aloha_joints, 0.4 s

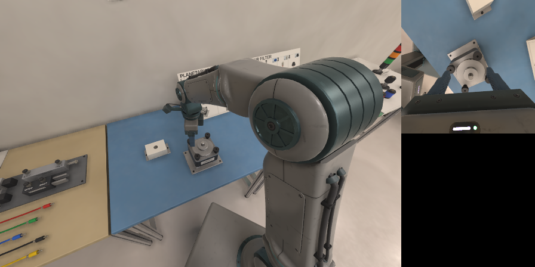R joints -53 20 2 103 -1 57 119, 343 392 194, 1 0 -100, 90 44 1, 80. Torso joints 483. Base. Head 26 50. Camera -7 184 690, 58 28 -77, 44 -90 0
[-0.920, 0.356, 0.033, 1.792, -0.018, 0.989, 2.074, 0.72, 0.483, 0.000, 0.000, 0.000, 0.452, 0.873]

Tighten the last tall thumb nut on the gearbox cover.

[-0.917, 0.259, 0.034, 1.836, -0.015, 1.047, 2.070, 0.72, 0.483, 0.000, 0.000, 0.000, 0.451, 0.872]
